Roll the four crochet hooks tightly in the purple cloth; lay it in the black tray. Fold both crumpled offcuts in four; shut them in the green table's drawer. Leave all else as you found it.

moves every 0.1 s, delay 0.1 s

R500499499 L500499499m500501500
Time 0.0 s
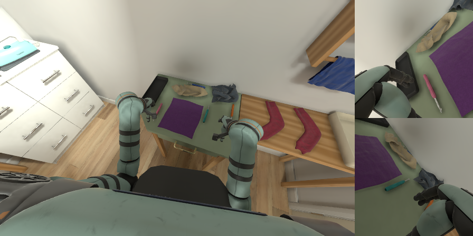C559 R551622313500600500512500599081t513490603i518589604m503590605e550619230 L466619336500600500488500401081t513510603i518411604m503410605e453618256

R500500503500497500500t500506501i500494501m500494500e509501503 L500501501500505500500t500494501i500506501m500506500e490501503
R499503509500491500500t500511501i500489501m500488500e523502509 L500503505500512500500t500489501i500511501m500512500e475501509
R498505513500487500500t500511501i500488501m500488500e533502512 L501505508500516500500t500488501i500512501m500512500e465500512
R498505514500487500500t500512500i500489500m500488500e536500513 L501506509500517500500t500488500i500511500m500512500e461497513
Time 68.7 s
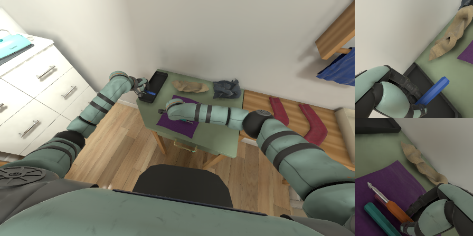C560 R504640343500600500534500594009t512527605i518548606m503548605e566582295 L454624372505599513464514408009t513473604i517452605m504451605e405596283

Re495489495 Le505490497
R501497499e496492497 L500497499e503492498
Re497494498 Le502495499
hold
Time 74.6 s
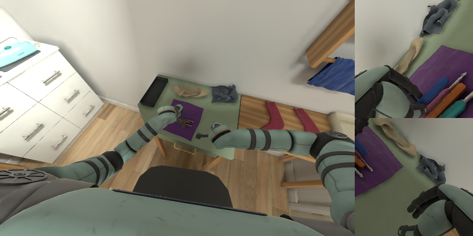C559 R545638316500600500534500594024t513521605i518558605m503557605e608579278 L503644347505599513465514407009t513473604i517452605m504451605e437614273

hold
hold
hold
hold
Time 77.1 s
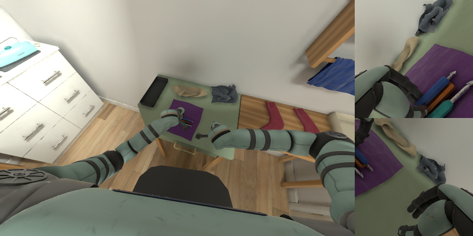C559 R545638316500600500534500594024t513521605i518558605m503557605e608579278 L505649347505599513465514408013t512475604i517450605m504449605e437614273

Lt500504500
Lm500495500
hold
hold
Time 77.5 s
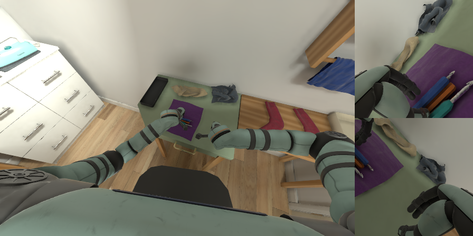C559 R545638316500600500534500594024t513521605i518558605m503557605e608579278 L505649347505599513465514408025t512480604i517442605m504442605e437614273

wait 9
L499488499
L496480498
L480484495
L462491493
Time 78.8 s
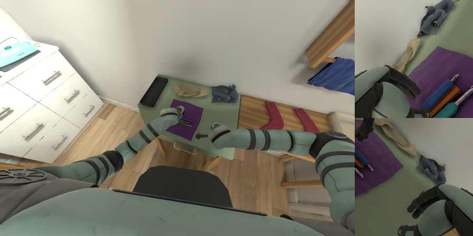C559 R545638316500600500534500594024t513521605i518558605m503557605e608579278 L504645347505599513465514408026t512480604i518442605m504441606e436614273

L453493492
L452494491e460495486
L452495491e459492486
L456495492e463490487
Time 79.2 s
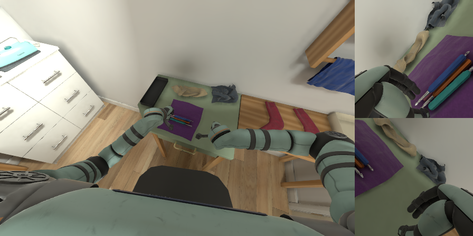C559 R545638316500600500534500594024t513521605i518558605m503557605e608579278 L486642344505599513465514408026t512480604i518442605m504441606e421613267

L473496495
hold
L500498499
hold
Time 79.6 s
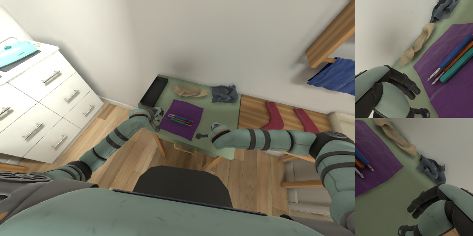C558 R545638316500600500534500594024t513521605i518558605m503557605e609579279 L474641341505599513465514408026t512480604i517442605m504441606e411610263

R498499499 L501499499
R488502501501498500500 L502501497499502501500
R478505503501496500500 L503503495498505501500
R474506504501495500500 L504504495498506501500
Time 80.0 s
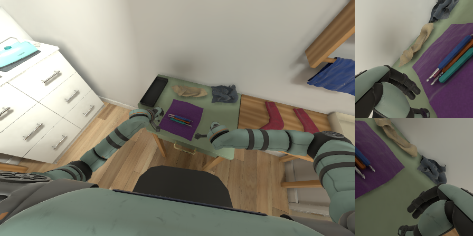C559 R542639316500600500533499594024t513521605i518558605m503557605e606580279 L474641341505599512463513408026t512480604i517442605m504441606e411610263

R473505504501494499500 L505504495498506501500
R473505504501494499500e478506512 L504504495498506502500
R474506504501495500500e479504511 L504504494497506502500
R474506504501495500500e479505509 L505503494497506502500
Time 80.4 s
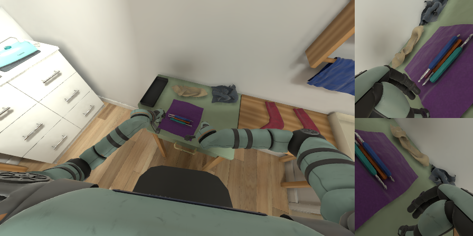C559 R531642318502600502525498597024t513521605i518558605m503557605e597584284 L476643339504600509455509411026t512480604i517442605m504441606e410609265

R473506503501494500500e478505508 L505503495498506501500
R474506503501494500500e478505508 L505504494498506501500
R476506503501495500500e480504507 L505504494498506501500
R484507502e486503504 L504506496
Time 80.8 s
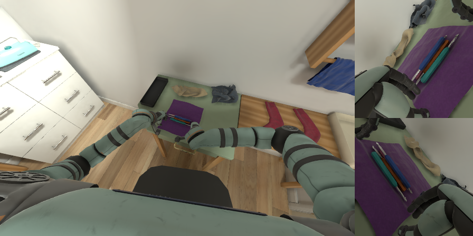C559 R519645320502600503517497599024t513521605i518558605m503557605e587587287 L478646337502600505447505416026t512480604i517442605m504441606e409608267

R494509499 L502509497
R499510498 L501510497
R500510498 L501510497
R500507498 L501507498
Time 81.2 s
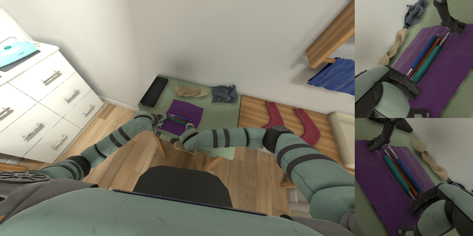C559 R515650320502600503515497599024t513521605i518558605m503557605e583589287 L479650335502600503444504417026t512480604i517442605m504441606e410608266

R500504498 L500503499
R500502499 L500502499
R500501499 L500502499
R501500499
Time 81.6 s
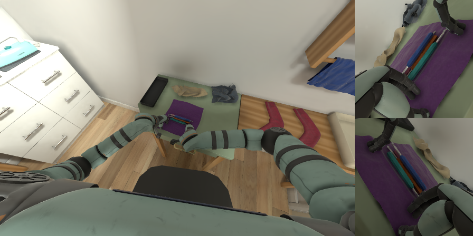C559 R515652320502600503515497599024t513521605i518558605m503557605e582590287 L480653335502600504444504417026t512480604i517442605m504441606e410609266

hold
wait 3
R500500500t500503500i500498500m500497500 Lt500497500i500503500m500503500
Rt500506500i500496500m500495500 L501500500t500495500i500505500m500506500
R501500501i500496500m500495500 L501500501t500495500i500505500
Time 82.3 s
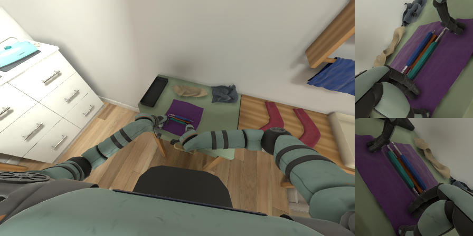C559 R515653321502600503515497599024t513521605i518558605m503557605e582590287 L479653335502600503444504417025t512479604i517442605m504442606e410609266

Rt500506500i500496500m500495500 L501500501t500495500i500505500m500506500
R502500502t500506500i500496500m500495500 L501500502t500496500i500505500m500506500
R502500502t500506500i500496500m500494500 L501500502t500495500i500505500m500506500
R501500502t500506499i500496500m500494499 L501500502t500495500i500506500m500506500
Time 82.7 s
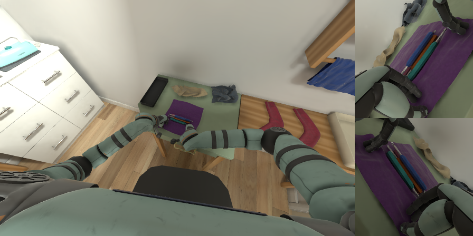C558 R515653321502600503515497599012t513527605i518553605m503551606e583589287 L480653336502600503444504417014t512475605i517448606m504449606e411609267

R501500502t500507499i500495500m500494499 Lt500495500i500506500m500506500
R501500502t500506499i500495500m500495500 L501500501t500494500i500506500m500506500
R501500501t500505500i500495500m500496500 L501500502t500494499i500506499m500506499
Rt500504500i500495500m500495500 Lt500494499i500507498m500506499
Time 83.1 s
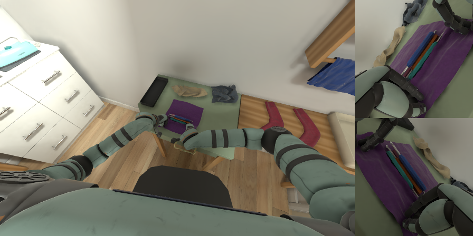C558 R515653322502600503515497599000t513534604i518547605m503544605e583589288 L480653337502600503444504417002t512470605i518455606m504456606e411609267

R501500500t500505500i500495500m500495500 L501500500t500494500
Rt500506500i500494499
Ri500494498 Lt500494499
Rt500509497i499494498m501496498 Lt501493499i499500500
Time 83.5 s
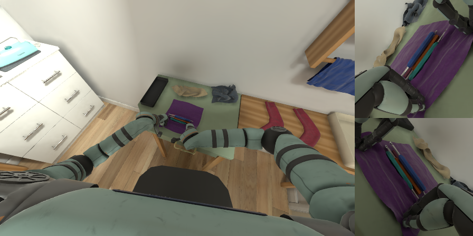C558 R515653322501600503515497599000t513535606i518543606m503540606e583589288 L480653337502600503444504417000t512467606i518459605m504460606e411609268

Rt501517494i498490496m501495497 Lt501489496i499504498m500504498
Rt502522491i498487494m501493496 Lt502483494i499509497m500506497
Rt502521492 Lt502480491i499512495m501507496
Rm500494497 Lt502482492
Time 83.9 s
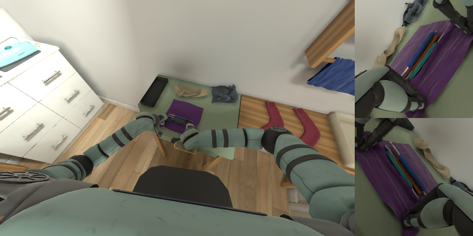C558 R515653322501600503515497599000t512537605i517542605m504538605e583589288 L480653337502600504444504417000t512464605i518458605m503461606e411609268

hold
R500498500 L500498499m499507497
R501495501 L500495500
R501492502 L501492500t502483493
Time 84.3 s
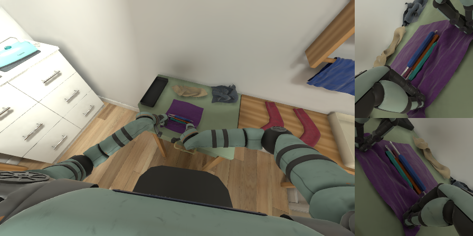C559 R515653322502600503515497599000t512538605i518542605m504537605e583589287 L480653337502600503444504417000t513462604i519459605m505462605e411609267

R501490502 L501491500
R503489504498500501500e504490506 L501489502498500501500i497511495
R505486507493500503500 L502485507493500503500
R507483512489500504500t501499500i500499500m500505500 L504482513488500505500
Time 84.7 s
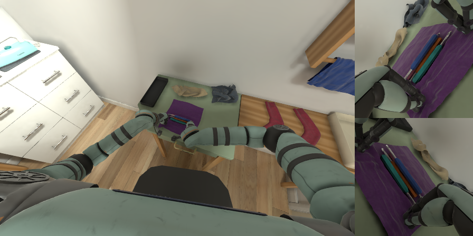C559 R516649324501600502515498599000t512538605i518542605m503537605e584587289 L480650338501600502444503417000t512460604i520460605m503464605e411608269

R508483517486500505500 L507483518486500506500t500505501i497496501m501494500
R507486516488500506500m500504500 L507486517488501505500
R505491508494500504500t500500499 L504491508493501503500t500506502i497497501
Rt500502499 Lt501499500i498504499m500499501
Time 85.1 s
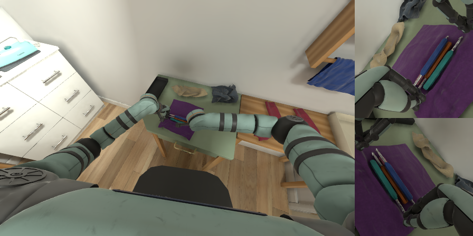C559 R518643330494599484514517598000t513536605i518544606m503541605e588579292 L482643344494598484444483419000t512457602i519459605m503462604e417603283

Lt500503500i499502499m500498501
Ri499497499m500499500 Lt500505501i500501500
R500499500 Lt499505501m499498501
Rm500499500 Lt499503500i501501500
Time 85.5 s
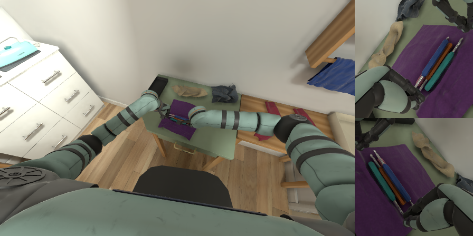C559 R519642330493598483514518597000t512536605i518543606m503541605e589578292 L482642344493598482444481419000t512457602i519458605m504461604e418602285

Ri500498499m500501500 Lt499504500
Rt500502499 Lt499506501i501500500m500497502
Rt500503499m500501500 Lt498504500
Ri500497499m500499500 Lm500497501
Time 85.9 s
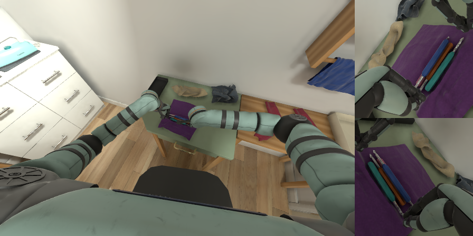C559 R519642330493598483514518597000t512536605i518543606m503541605e588578292 L482643344493598482444481419000t512458601i520459605m503462604e418602284

Rt500504498
R500499499
Lt497504500i501499500m499497502
hold
Rt501504499
R499500497501500499500t500502499i500499500m500502500 L500500498502500500500t497506501i502495502m499494503
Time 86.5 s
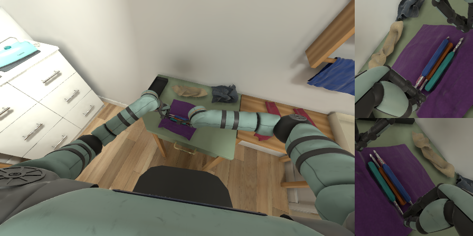C559 R519643330493598483514518597000t512536604i518543606m503541605e588578292 L482643344493598482444481419000t512459600i520460605m503462603e418602284

R498502493503500498500t500492500i500508501m500511501 L499502495503500499500t496516502i502486503m498486503
R497503490504500498500t500482501i501517501m499519501 L498503493504500498500t496525502i503478504m498478504
R496504489504500499500t500480500i500518499m500515500 L498503492504500498500t497525501i501480502m500480501
R496504490504500499500m500512500 L498504492504500498500t500515500i499484500
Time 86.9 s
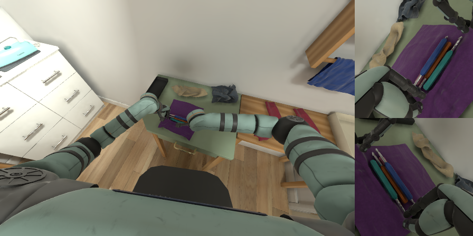C559 R518644328495599486514514598007t512530604i519549607m503550606e588580291 L482644343494599486444485418009t509472601i522451607m501450606e416603281

R497504491504500498500t501494500i499507499 L498504493505500498500t501507501i499491499m501493499
R497504490504500498500i499503500e495505499 L498504493505500498500t502502501i499492499
R496504490504500498500i499501500 L498504493504500498500t502500502i498494499m501499500
R497504493504500499500 L499505494503500499500i498495498
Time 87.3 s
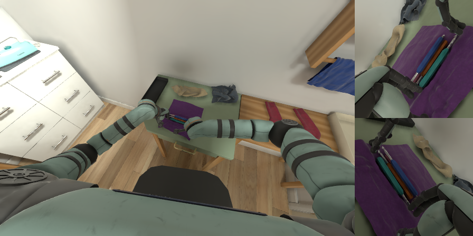C559 R517646324497600492515508599033t513516605i518563606m503562606e586583290 L481646340497600493444492418036t510487602i521439609m502437606e414606276

R498504496 L500505495t501499501
R499505497501500500500 L501504496501500500500t501499501
R500505498 L501504497t501499500i500501498
R499505498501500499500 L502505497
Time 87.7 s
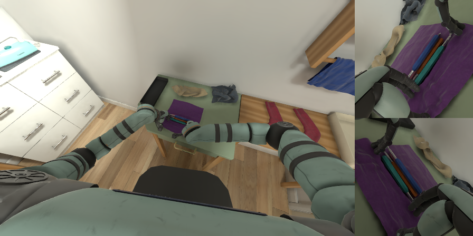C559 R516649323498600496515504599034t513516605i518563606m503562606e585585289 L481649339498600496444495417037t511486604i519435607m503437606e413607273

R499504498 L501505497501500499500t501499501i499502499
R499504498 L501504498t501499501
R500504498 L501504499
R500505499 L500504499
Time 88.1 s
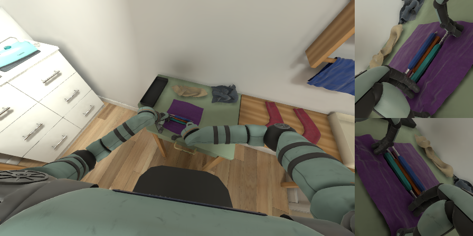C559 R515651322499600497515503599034t513516605i518563606m503562606e584587289 L481651338499600496444497417035t512485604i518437606m503437606e413608271

R500505499 L500504499
R501502499 L501503499
R501502499m500501500 L500502499
Lm500499500
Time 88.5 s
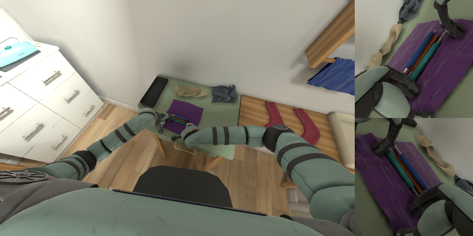C558 R515653322499600497515503599033t513516605i517563606m503562605e583588289 L481653338499600497444497417034t512484605i518438605m503438605e413608272

Rm501501500
Rt500502500i500499500m501500500 Lt500499500i500501500m501500500
Rt500506500i500494500m500494500 Lt500493500i500506500m500506500
Ri500489500m500490500 Lt500491500i500509500m500508500
Rt500506500i500492500m500496500 Lt501493499i500505499m500502500
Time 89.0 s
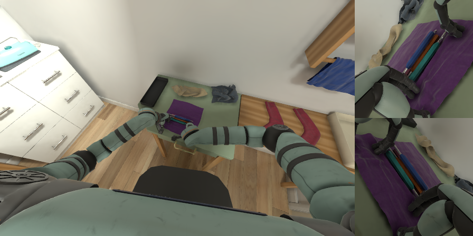C558 R515653323499600498514502599028t513520605i517561606m504559605e583588289 L481653338500600497444498417028t512481605i518440606m504441605e413608272

Rt500505500i500494500m500495500 Lt501487497i500509498m500504499
Rt500505500i500496500m500497500 Lt502484495i500511497m500505498
Rt500504499i500495499m500498500
Rt500511497i500490498m500496499
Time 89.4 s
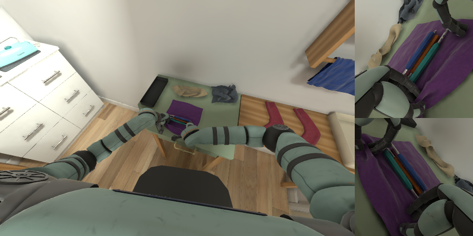C559 R515653323499600498515502599015t513526605i518554606m504553605e583588288 L481653338499600497444497417005t514466602i518450603m503447603e413608271

Rt501514495i500488496m500494498 Lt500496499i500504499m500502500
Rt501510497i500491498m500496499 Lm500502500
Rt499493502i500505501m500502501 Lt500496499i499505499m500502500
Ri500508502m500505502 Lt500495498m500502500
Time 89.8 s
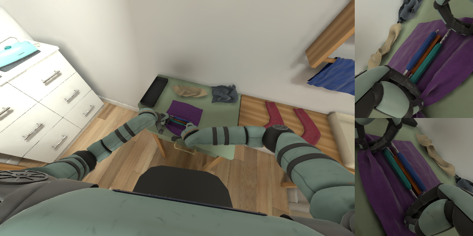C559 R515653322499600497514503599000t514536602i518545603m504548604e583588288 L481653338499600497444497417000t514463601i518452603m503450603e413608271

Ri500509502m500505502 Lt500496499
Ri500508502m500505502 Lt500499500i500503499m500501501
Rt500497501i500507502m499504502 Li500503500m500500501
Rm499504502 Lt500500501i500502500
Rt500499500i500506502 Lt500502501i500501500
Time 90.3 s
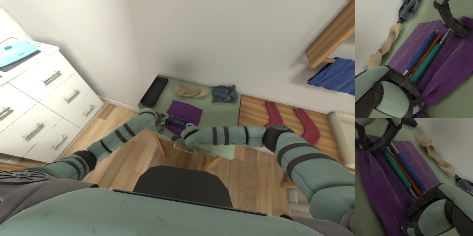C558 R515653322499600497514503599013t512526605i517551605m503552605e583588289 L481653338499600497444497417000t514464602i517453604m503451604e414608272

Rt500501500 Lt499503501
Li500500501m500499501
Lt500503501i500499501
Lt500503501
Rm500502501
Ri501505501
R501501500 Lt500499500
R501498500 Lt500494499i500502499m500501500
R501496500i501504501 Lt501490497i500505498m500503499
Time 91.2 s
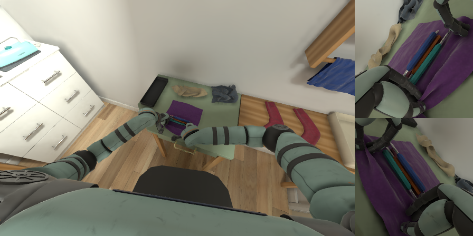C558 R515653323499600497514503599013t512527605i518552606m503552605e583588289 L481653338499600497444497417004t513469604i517453605m503451604e414608272

Lt501489496i500506498
Ri500497499m500498499 Li500506498m500502499
Ri499496499 L500498499
Ri499496499
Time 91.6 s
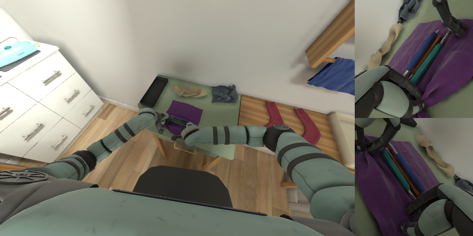C559 R515652322499600497515503599015t512527605i518556606m503554606e583587288 L481653338499600497444497417000t513465603i518454604m503453604e413608271

hold
hold
hold
R498498500500499500500t500499500i500501500m500501500
R495498500500498500500t500493500i500507500m500506500
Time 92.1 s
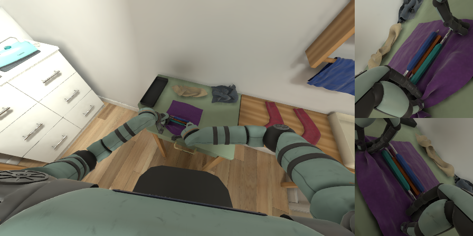C559 R515652322499600497514503599012t512527605i518552605m503552605e583587288 L481653338499600497444497417000t513465603i518454604m503453603e413608271

R494498500500498500500t500487500i500512500m500512500
R494498500500498500500i500511500m500511500
R494498500500497500500
R494498501
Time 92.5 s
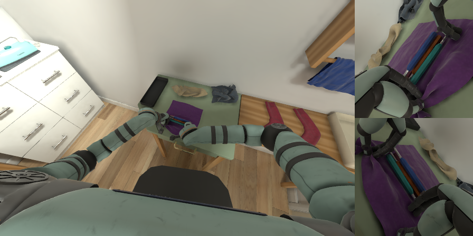C559 R512652323499600496511504599034t512516605i518563605m503563605e582587289 L481653338499600497444497417000t513465603i518454604m503454603e414608271

R494497501501498501500
R494497500501498501500
R494498500500497500500
R495499500
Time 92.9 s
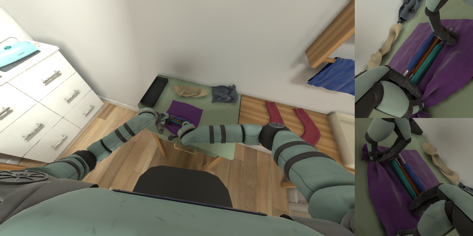C559 R510651323499600497508503600038t512514605i518564605m503565605e580587290 L481653338499600497444497417000t513465603i518454604m503454603e413608271

R497504500500499500500
R499509499
R500508499
R501507498
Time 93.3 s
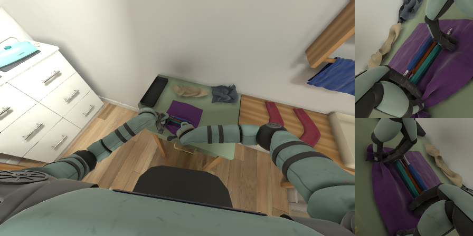C558 R508653324499600498506502600037t512514605i517564605m503564605e578588290 L481653338499600497444497417000t513465603i518454604m503454603e413608272

R501509498
R501510498i501501501
R501510498m501502501
Rt501500500i501502501
hold
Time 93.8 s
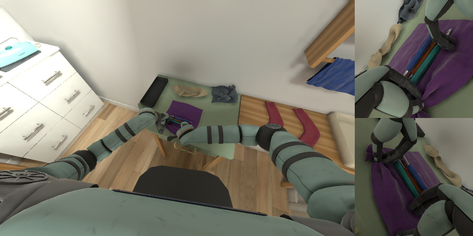C558 R508653325499600499506501600037t512514605i517563605m504564604e578588290 L481653339499600497444497417000t513465603i518454604m503454603e414608273

Rm500502502
Rt501503500i501499501m500499501
Rt500509500i500493501m500493501
Rt500512500i500489501m500489501
Rt500512500i500488500m500489501
Rt500504499i500495499m500499500
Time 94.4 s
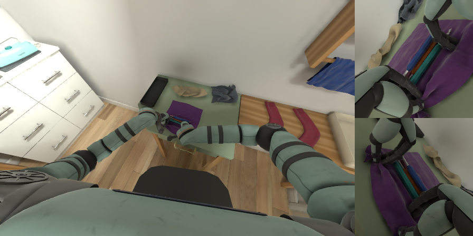C558 R508653325499600500506500600024t512522605i517560606m504557606e578588290 L481653339499600497444497417000t513465603i518454604m503454603e414608272

Rt501508498i500490498m500497499
Rt501513496i500487497m500495498
hold
hold
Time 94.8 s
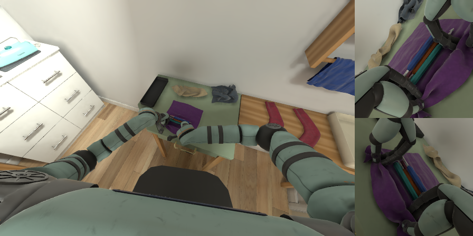C558 R508653325499600500506500600007t513533602i517554605m504552604e578588290 L481653338499600497444497417000t513465603i518454604m503454603e414608272

Rm500498500
Ri500496499
Rt500503499m500499500
hold
Ri500496499
hold
R501506496
R501504496
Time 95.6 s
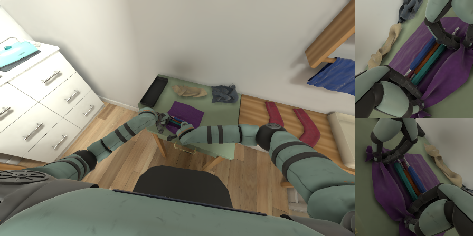C558 R508654325499600498506502600000t513536601i518548603m504548603e578588290 L481653338499600497444497417000t513465603i518454604m503454603e414608272

R502502497e500497502
R502500498
Ri500495499m500499500
R501500498t501504499
